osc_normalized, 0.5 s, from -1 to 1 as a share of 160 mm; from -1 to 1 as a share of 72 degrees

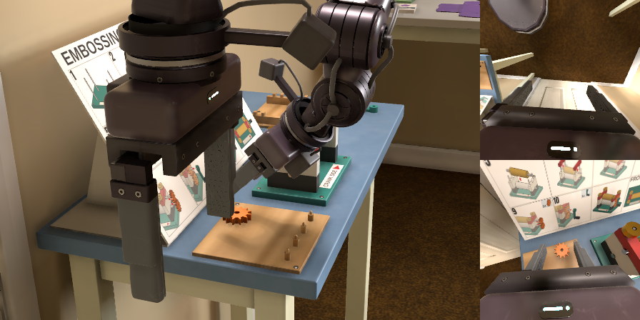R 563 -30 75, 69 -14 -71, -20 -98 0, 54. L 433 420 242, 0 0 -100, 0 100 0, 110. Base. Camera 239 812 484, 34 -86 -39, -93 -35 -2

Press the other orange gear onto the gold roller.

[-0.002, 0.003, -0.073, -0.002, 0.000, 0.004, 0.01, 0.000, 0.000, 0.000, 0.000, 0.000, 0.000, -1.00, 0.000, 0.000, 0.000]
